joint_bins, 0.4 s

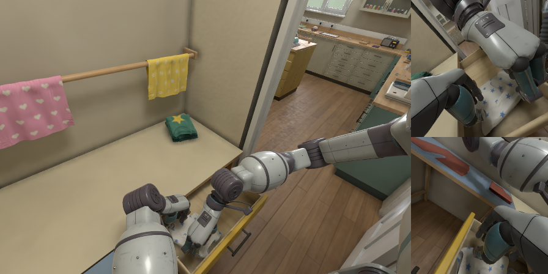R joints 39 28 -70 110 50 -58 -20, 391 123 786, 0 1 -100, 4 100 1, 23, tips 21 37 153, 29 80 154, 6 79 154. L joints 26 33 -34 99 69 -76 -62, 517 117 781, 1 0 -100, 5 100 0, 22, tips 21 -37 153, 30 -79 154, 6 -80 155. Torso joints 563. Base. Camera 225 414 1526, 46 -64 -61, -75 -65 12

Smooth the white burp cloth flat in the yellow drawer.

133 135 133 142 134 119 134 48 128 128 128 128 128 128 128 128 128 133 129 129 140 129 120 141 48 128 128 128 128 128 128 128 128 128 128 128 128 128
